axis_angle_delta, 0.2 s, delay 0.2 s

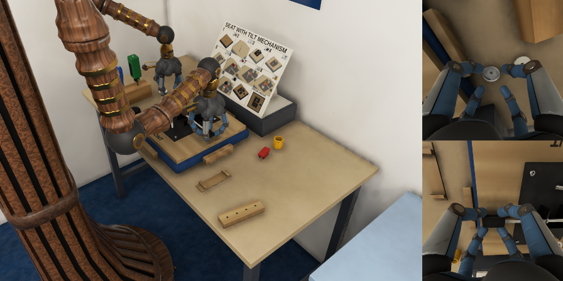R 525 -85 893, -1 5 -100, 71 71 3, 43, tips 0 -31 178, 30 -2 177, -3 32 178, -32 3 178. L 618 337 853, 0 0 -100, -43 90 0, 62, tips 0 41 179, 41 1 179, 0 -41 179, -40 0 179. Base. Camera -158 -1012 1772, 47 62 -62, 79 -61 -2

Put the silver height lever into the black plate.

right position: -0.1 0.0 0.0; rotation: 0.51 -0.11 0.85 0.2; gripper: 4.4; thumb: 0.0 -0.1 0.0; index: 0.1 0.0 0.0; middle: 0.0 0.1 0.0; ring: -0.1 0.0 0.0
left position: 0.0 0.0 0.0; gripper: 6.1; thumb: 0.0 0.0 0.0; index: 0.0 0.1 0.0; middle: 0.0 0.0 0.0; ring: 0.0 0.0 0.0
base: 0.0 0.0 0.0
